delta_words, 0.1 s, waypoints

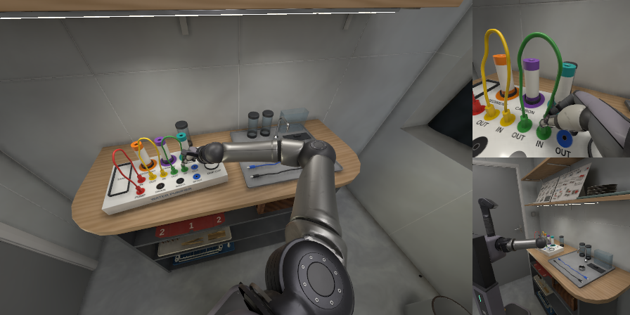R -215 467 442, -67 73 -15, -21 0 98, 0, tips 13 36 106, 14 49 107, 5 38 52, -8 36 47. Base. Head -43 45. Camera 1410, 0 70 71, 100 0 0

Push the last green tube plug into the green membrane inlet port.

R down 15 away 1 tipright 1t507548466i512452463m500500500r500499501 B500500500 E505497
